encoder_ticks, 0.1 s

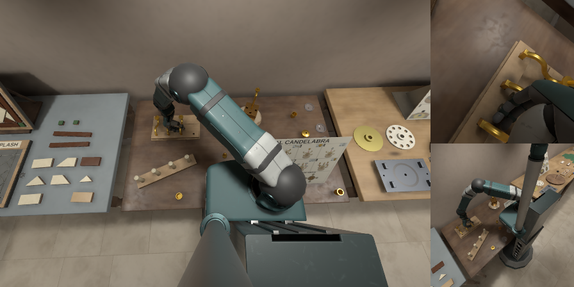R joints -47 64 83 33 -36, 412 370 59, -7 -60 -80, 10 79 -60, 30, tips 15 24 124, 24 69 125, 7 69 125. Torso joints 733. Base. Head 0 69. Camera -4 173 898, 36 0 -93, 0 -100 0
1510,2778,2991,2423,1642,30,15,24,124,24,69,125,7,69,125,733,0,0,2048,2048,2830

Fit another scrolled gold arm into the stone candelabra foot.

1510,2782,2988,2422,1642,21,15,28,124,24,65,125,7,64,125,733,0,0,2048,2048,2829
